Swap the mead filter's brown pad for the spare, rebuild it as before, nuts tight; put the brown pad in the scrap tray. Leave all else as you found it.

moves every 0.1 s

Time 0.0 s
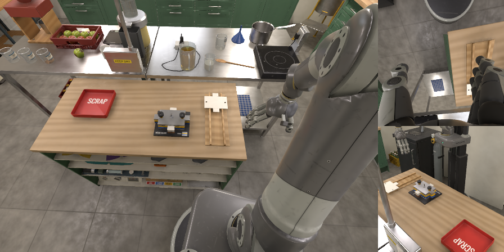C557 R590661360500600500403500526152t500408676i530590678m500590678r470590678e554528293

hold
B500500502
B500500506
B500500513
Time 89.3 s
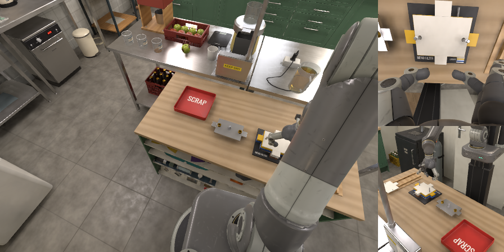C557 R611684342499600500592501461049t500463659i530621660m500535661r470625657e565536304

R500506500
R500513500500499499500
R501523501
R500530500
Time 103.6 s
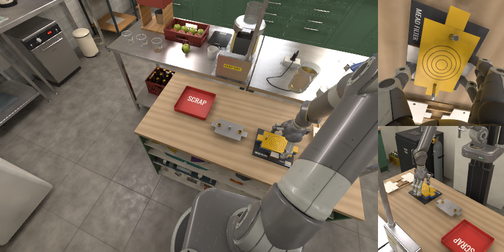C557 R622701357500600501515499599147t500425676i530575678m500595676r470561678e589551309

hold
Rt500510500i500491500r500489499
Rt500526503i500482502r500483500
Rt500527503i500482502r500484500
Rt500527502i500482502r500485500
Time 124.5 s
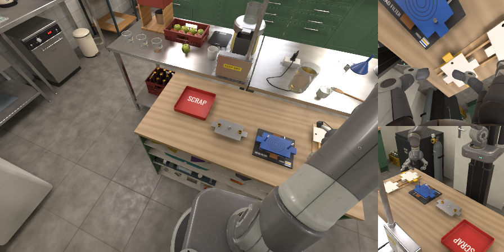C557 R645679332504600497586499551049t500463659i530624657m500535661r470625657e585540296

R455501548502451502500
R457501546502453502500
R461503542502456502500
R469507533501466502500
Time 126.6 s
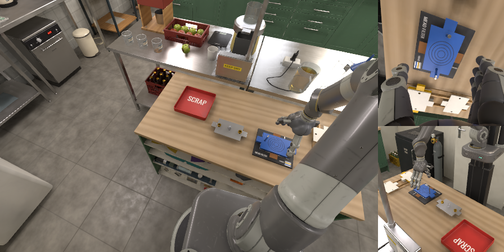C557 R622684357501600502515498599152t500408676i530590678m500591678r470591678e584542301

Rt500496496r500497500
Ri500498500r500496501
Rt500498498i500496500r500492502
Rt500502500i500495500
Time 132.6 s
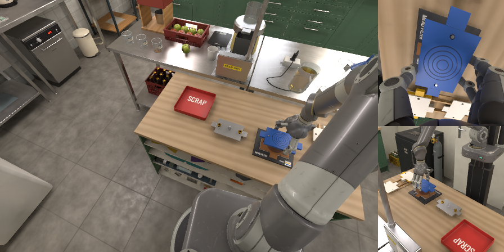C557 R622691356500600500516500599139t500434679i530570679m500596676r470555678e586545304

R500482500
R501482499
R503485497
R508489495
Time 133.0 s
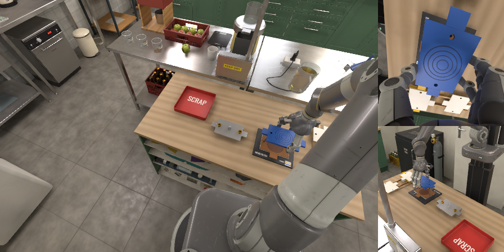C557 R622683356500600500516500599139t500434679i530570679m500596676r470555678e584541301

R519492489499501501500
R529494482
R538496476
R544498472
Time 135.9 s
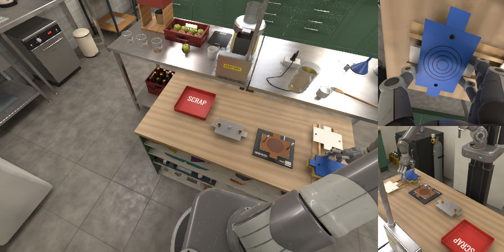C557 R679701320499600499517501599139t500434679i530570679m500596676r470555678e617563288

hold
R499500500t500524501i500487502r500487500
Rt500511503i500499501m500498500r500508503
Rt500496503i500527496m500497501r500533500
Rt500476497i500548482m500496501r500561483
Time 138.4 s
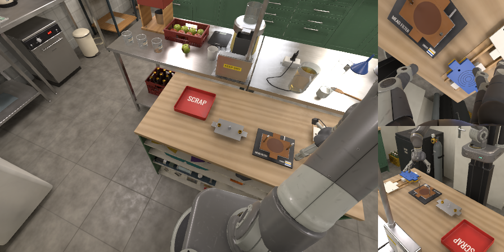C557 R636679334500600501597500525135t500432676i530625657m500590678r470622659e580537296

R446502517499540500500t500494500i500500499m500496500r500503497
R451504516500537500500t500503499i500501499m500490499
R463507512500529500500m500493498e479499509
R475509508500519501500m500491499r500503497
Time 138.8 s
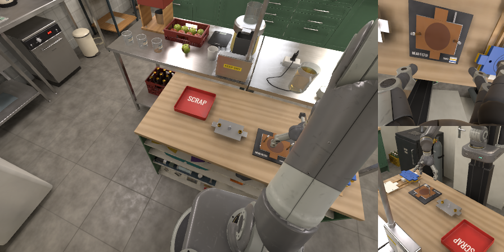C557 R616681341501600500596499471123t500432676i530625656m500578679r470622660e566535301

R486510505500510501500t500503500m500489500
R495509502500504500500t500503500m500489500
R498505501t500504500m500489500
R500501500t500505500m500489500
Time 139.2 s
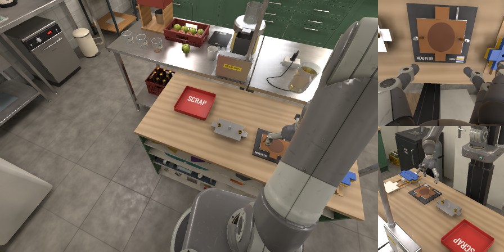C557 R611684342501600500592499461109t500434676i530625656m500567678r470621661e565536304

Rt500506500m500489500
Rt500506500m500489500
Rt500507500m500489500
Rt500507500m500488496
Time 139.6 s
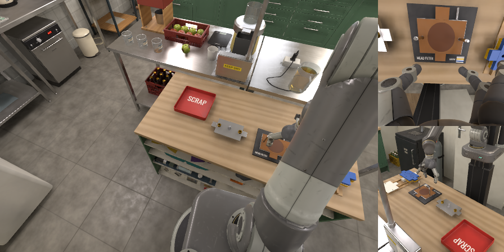C557 R611684342501600500592499461088t500441676i530625656m500552678r470621661e565536304

Rt500507500m500488491
Rt500508500m500488485
Rt500509496m500496493
Rt500511490m500496493
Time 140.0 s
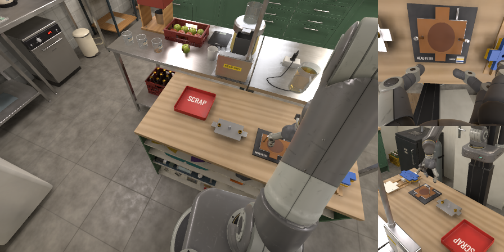C557 R611684342501600500592499461066t500448676i530625656m500538667r470621661e565536304

Rt500512485m500498495
Rt500513489i500499501m500493497r500503497
Rt500515497i500493506m500482492r500500499
Rt500496504i500500501m500501499r500504496
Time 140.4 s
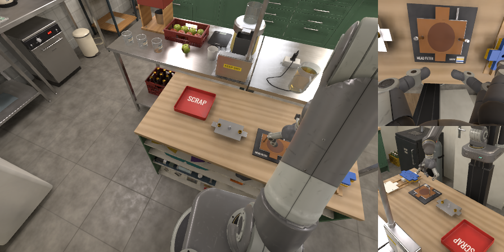C557 R611684342501600500592499461041t500465662i530623658m500530661r470619662e565536304

R500501500t500496499m500505500
R500505500500500501500t500495496r500505496
R499511500r500505496
R500521500t500500497r500505496
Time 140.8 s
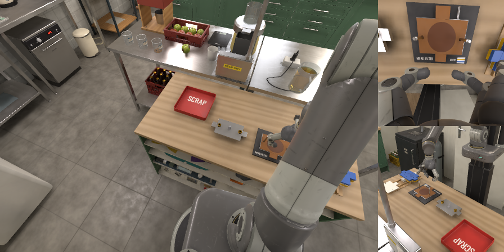C557 R611687342500600500592500462048t500463660i530624657m500534661r470621660e566538305

R500531500m500501500
R500536500r500502498
R500536500500500500500
R500530500
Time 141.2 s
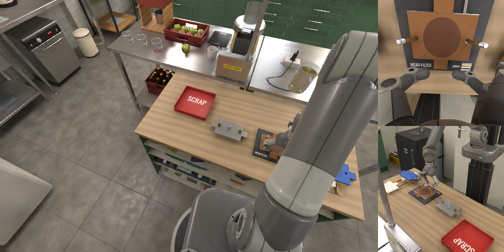C557 R611702342499600500592500462048t500463659i530624657m500535661r470624657e573546314

R500521500
R500513499
R500509499
R499505500
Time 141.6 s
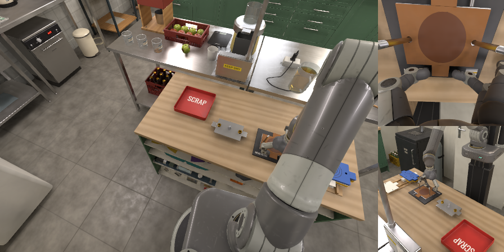C557 R611709342500600500592500462048t500463659i530624657m500535661r470624657e577551317

hold
hold
hold
Rt500503499m500497499
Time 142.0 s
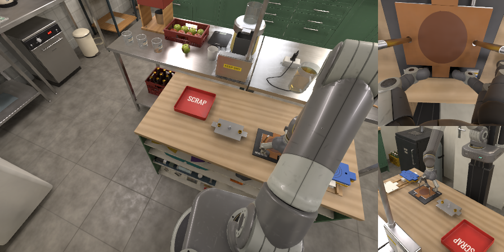C557 R611709342500600500592500462048t500463659i530624657m500535661r470624657e577551317

Rt500511499m500488499
Rt500511499
Rt500507500m500495500
Rt500499500
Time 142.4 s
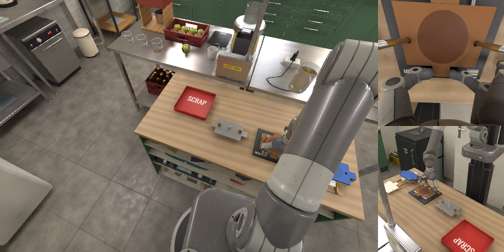C557 R611709342500600500592500462032t500471659i530624657m500527660r470624657e577551317

Rt500501498i500498502m500495497r500498502
Ri500496504r500496504
Rt500503498i500495504m500495498
Rm500495499r500498502
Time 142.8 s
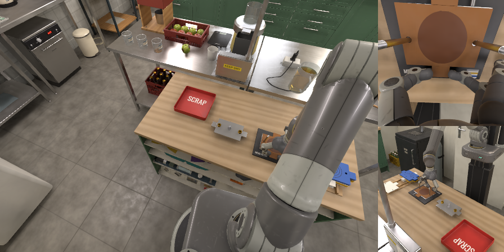C557 R611709342500600500592500462032t500470658i530619662m500526659r470621660e577551317

Rt500504499i500498502m500494499r500499501
Rt500505498i500497503m500493498r500499501
Ri500495503m500492498r500498502
R501500500500499500500t500506498i500499501
R501498500t500507498i500500499m500491497r500498501
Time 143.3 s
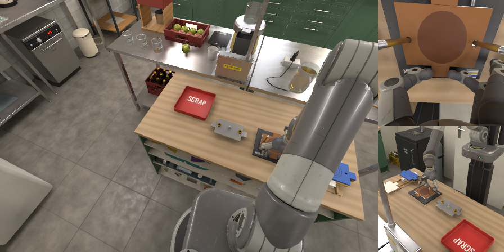C557 R611709342500600500593500462032t500470658i530616664m500525660r470619662e577551317

R501495500t500508497i500497502m500490496r500499501
R501492500i500497502m500488495r500498502
R500486500t500508497i500496503m500487495r500496503
R499481500t500509496i500496502m500487494r500498501
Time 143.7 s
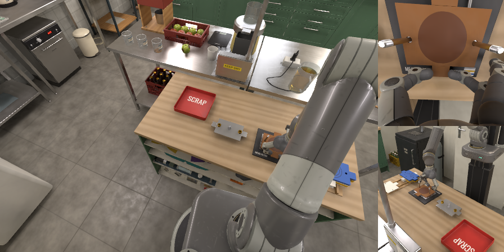C557 R612705342500600500593500462032t500471658i530614666m500525660r470617664e575549315

R500477500i500496502m500486494r500499501
R500475500t500510495i500497502m500485493r500497502
R500474500
R500474500t500511495i500498502m500484493r500498501
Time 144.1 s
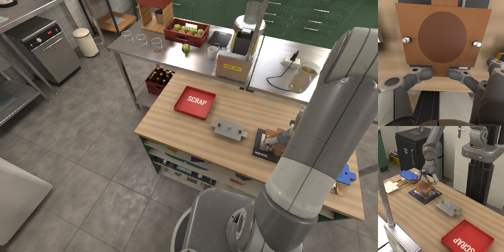C557 R612694342500600500593500462031t500471658i530610668m500525660r470613667e570542310

R500474500i500497502m500483492r500497502
R500474500t500512495i500497502m500482492r500496503
R497478502
R493484505t500513494i500497502m500481491r500496502
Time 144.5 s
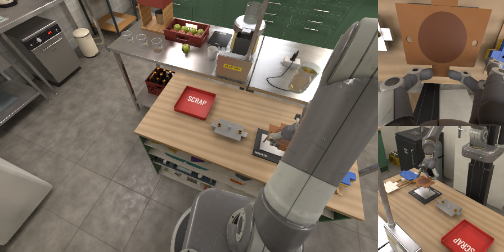C557 R611683343500600500593500462031t500471659i530607670m500525660r470609669e564536304

R484488512i500497502m500480490r500498501
R475491520t500514493i500496502m500479489r500498501
R466494526499500499500r500496502
R460498530i500497502m500478488r500495503
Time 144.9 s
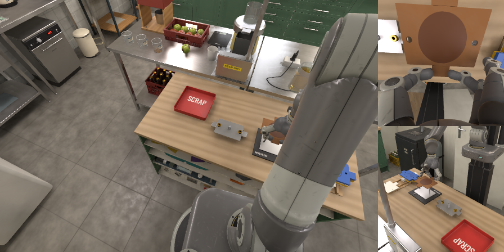C557 R603679349500600500593500462031t500471659i530603672m500525660r470607670e557535304

R457500532t500515492i500496502m500477488r500495503
R457500532500500500500i500495502r500494503
R458500531t500516492i500497501m500476487
R458500532500500499500i500497501r500496502
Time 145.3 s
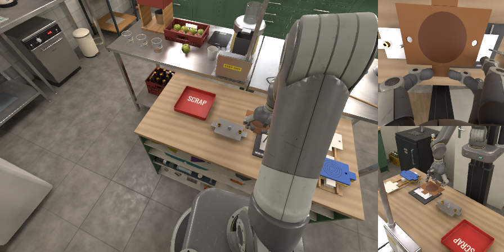C557 R582679365501600499593498462031t500471659i530598675m500525660r470599674e546537309

R457500532i500497501r500496502
R457500531
R458500531500500500500
R459500531
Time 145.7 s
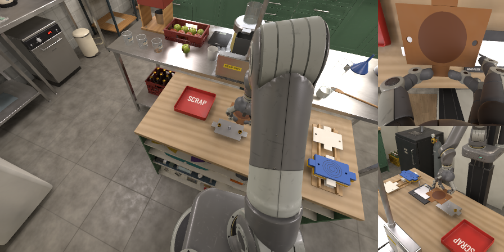C557 R562679379502600498592497462031t500471659i530595676m500525660r470596676e536541314

R458500532500500499500t500515492m500477488r500499500
R458500531
R457500531500500500500
R458500531500500500500
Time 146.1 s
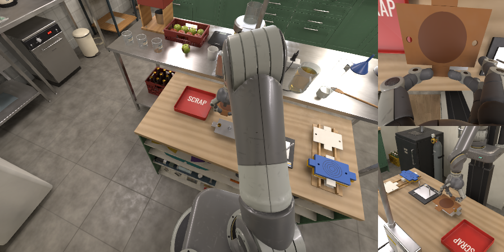C557 R544679393504600497592496462031t500471659i530595676m500525660r470595676e526548319

R458500532
R458500532500500500500
R458500531500500499500
R458500531
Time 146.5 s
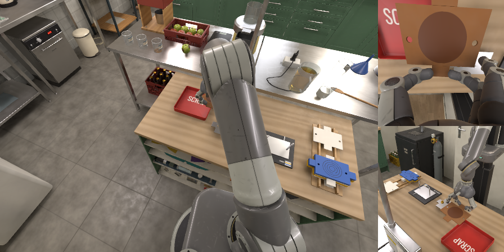C557 R527679405504600496592494461031t500471659i530595676m500525660r470595676e517558325

R458500531
R459501531500500500500
R462507529
R466514525
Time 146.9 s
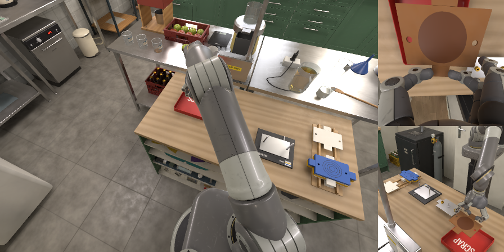C557 R506680420506600495592493461031t500471659i530595676m500525660r470595676e510573332

R474523520501500500500
R482530515
R490533509
R496530505
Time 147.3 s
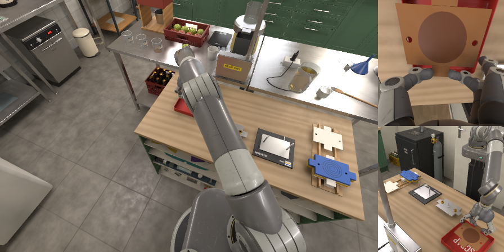C557 R497693426506600495592492461031t500471659i530595676m500525660r470595676e507590338

R499522502
R501514501
R501507500
hold
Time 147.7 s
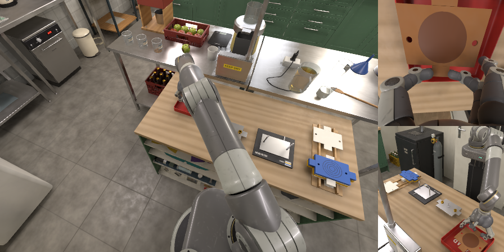C557 R497700427506600496592493461031t500471659i530595676m500525660r470595676e508595339

hold
hold
hold
R500504500
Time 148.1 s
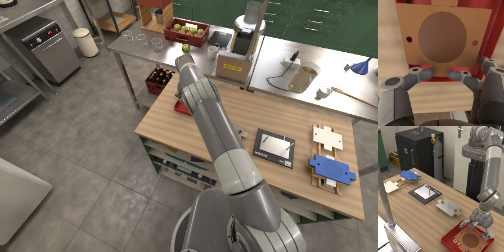C557 R497700427506600496592493461031t500471659i530595676m500525660r470595676e507594339

R500509500
R500515500
R500519500500500499500
R501519499
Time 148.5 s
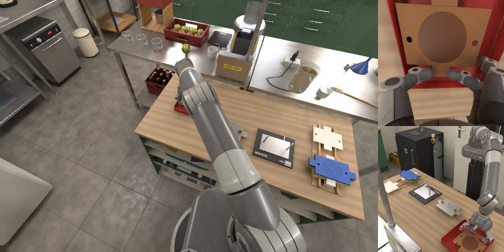C557 R497707427507600496592492461031t500471659i530595676m500525660r470595676e507599340

R500515500
R500510500
R500507500
hold
